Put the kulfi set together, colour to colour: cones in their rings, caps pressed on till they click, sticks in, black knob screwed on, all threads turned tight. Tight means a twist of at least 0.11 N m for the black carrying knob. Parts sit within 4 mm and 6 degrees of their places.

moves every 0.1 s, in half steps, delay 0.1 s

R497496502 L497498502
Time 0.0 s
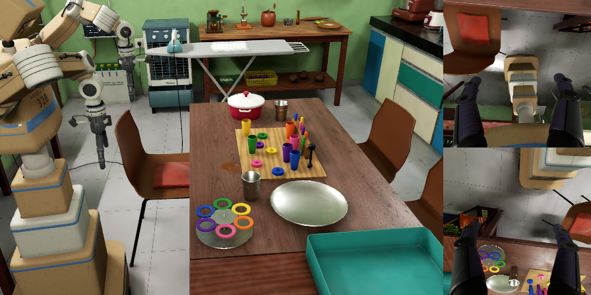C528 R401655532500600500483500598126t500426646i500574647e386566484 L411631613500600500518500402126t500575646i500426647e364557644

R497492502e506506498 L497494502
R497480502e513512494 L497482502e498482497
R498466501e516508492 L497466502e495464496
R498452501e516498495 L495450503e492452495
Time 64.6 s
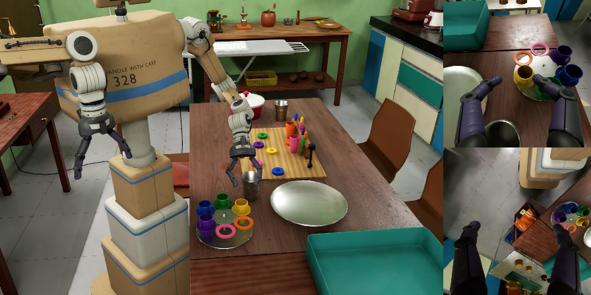C528 R421629471500600500574500567126t500426646i500574647e372551454 L521685530508562422401500490054t500536646i500465646e502638640

L580484557500460500500e493488533
L577486560500462500500e495488532
L576486565501462497500e489490531
L571490568501462497500e482492528
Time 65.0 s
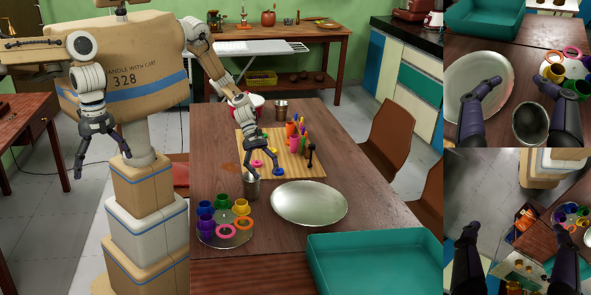C528 R421629471500600500574500567126t500426646i500574647e372551454 L538682542529562427407500463054t500536646i500465646e500636648

L566492572500460500500e480492525
L566494576500460500500
L560494578499462498500
L557494580501462497500
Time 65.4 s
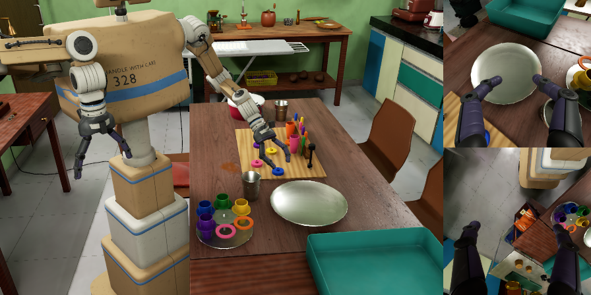C528 R421629471500600500574500567126t500426646i500574647e372551454 L553680557548562438421500439054t500536646i500465646e497633654

L552496583502460499500
L548496585500460500500
L544496590500460500500e479496516
L541496593502462499500e482494516
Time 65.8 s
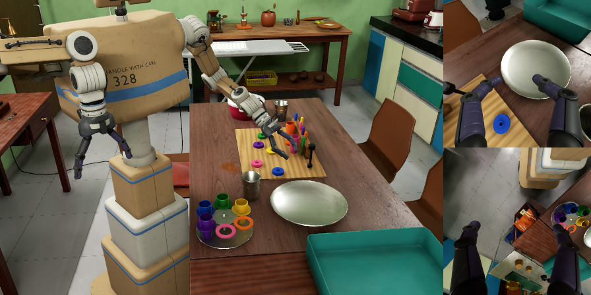C528 R421629471500600500574500567126t500426646i500574647e372551454 L565680574563562453440500420054t500536646i500465646e491633658

L537496593502462499500e480496513
L533494595501460497500e475498509
L527494597499460498500
L521494598500462500500
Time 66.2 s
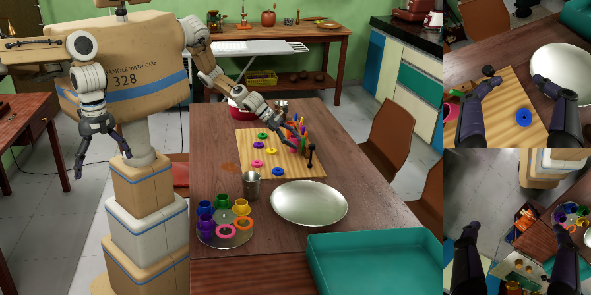C528 R421629471500600500574500567126t500426646i500574647e372551454 L574680594573562471464500407054t500536646i500465646e487631662

L518496601502462499500
L514496598502460499500
L508496590502460499500e483506496
L505498580500462500500
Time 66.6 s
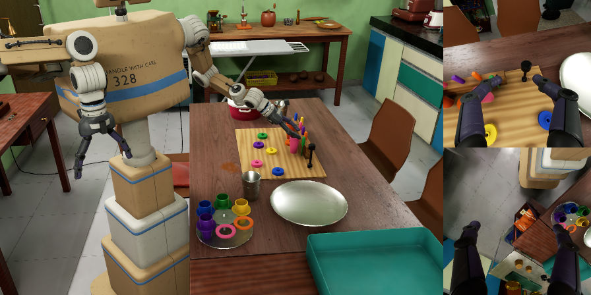C528 R421629471500600500574500567126t500426646i500574647e372551454 L578679615578562492490500401054t500536646i500465646e481631663

L505502571500464500500
L504508562500468500500
L502522554502480499500
L501532549
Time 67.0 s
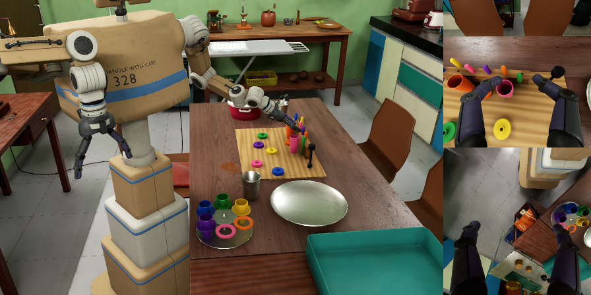C528 R421629471500600500574500567126t500426646i500574647e372551454 L579680630578562511515499401054t500536646i500465646e479633661

L500538533
L498534516
L498520501500500500500
hold
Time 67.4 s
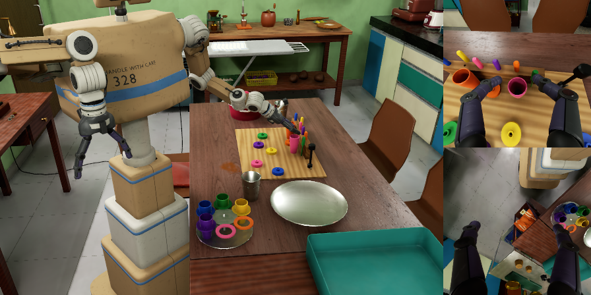C528 R421629471500600500574500567126t500426646i500574647e372551454 L580688637578561515518500402054t500536646i500465646e478633661

L497498499
hold
hold
hold
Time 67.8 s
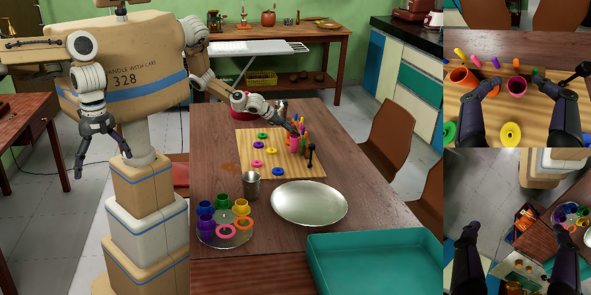C528 R421629471500600500574500567126t500426646i500574647e372551454 L579689637578561515519500402054t500536646i500465646e478634660

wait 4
L498510501e507500500
L498522501
L499530503
L499534503
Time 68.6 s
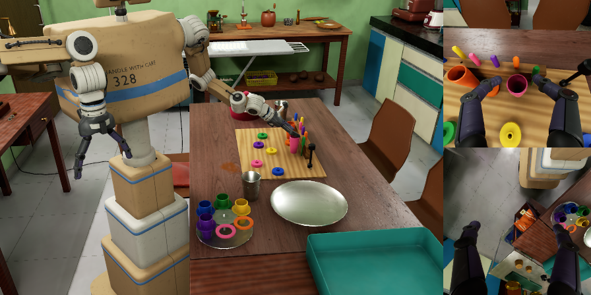C528 R421629471500600500574500567126t500426646i500574647e372551454 L580691637578561515518500402054t500536646i500465646e479634660

L498532501
L496524501t500495500i500505500
L497514502
L498506501
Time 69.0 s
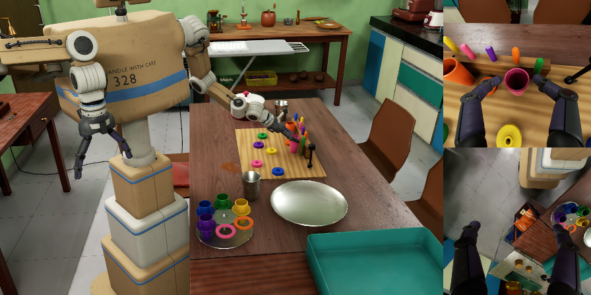C528 R421629471500600500574500567126t500426646i500574647e372551454 L580698637578561515519500402053t500535646i500466646e479636657

Lt500495500i500504500
Lt500495500i500504500
Li500504500
Lt500499500i500503500
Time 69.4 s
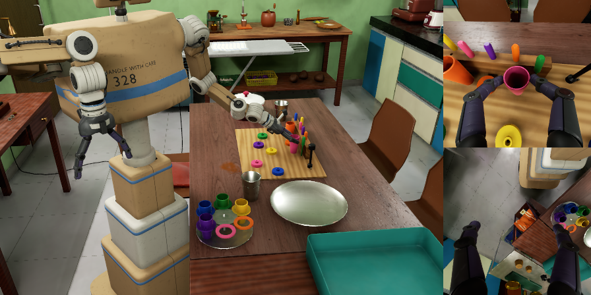C528 R421629471500600500574500567126t500426646i500574647e372551454 L580699637578561515519500402042t500529646i500470646e479636656

Lt500494499i500510498
Lt500489497i500518495
Lt500487496i500520494
Lt500485496i500520494
hold
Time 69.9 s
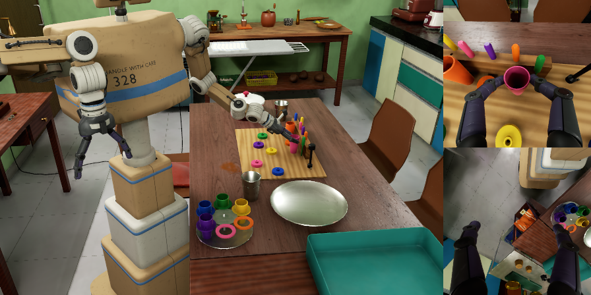C528 R421629471500600500574500567126t500426646i500574647e372551454 L580699637578561515519500402038t500528646i500473646e479636656

hold
L498480501
L498458501
L498428501e498480530
L498408497e500474536
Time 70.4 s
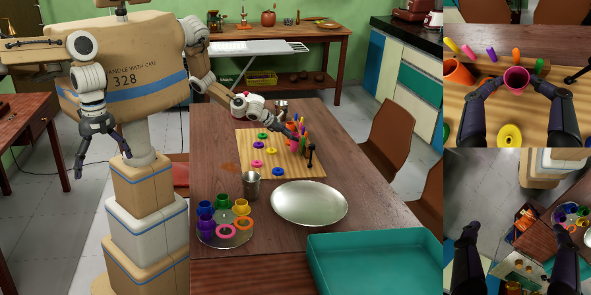C528 R421629471500600500574500567126t500426646i500574647e372551454 L580695637578561515519500402038t500527646i500473646e478635658

L496412479500508500500e501474531
L493432459500518500500e503480522
L490456437500528500500e505486516
L488474422500534500500e509490511
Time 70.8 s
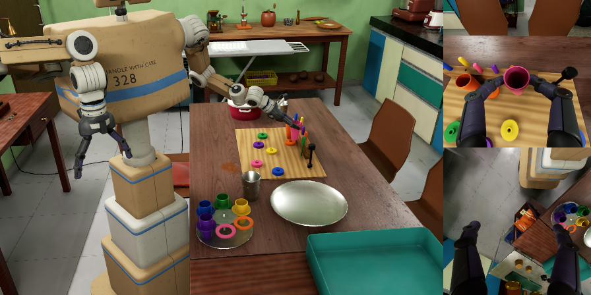C528 R421629471500600500574500567126t500426646i500574647e372551454 L579679633578562510513500401038t500527646i500473646e478630664

L484488413500538500500e514492507
L482492409499540498500e518494505
L479494409499540498500e521496503
L478494407500540500500e526496500
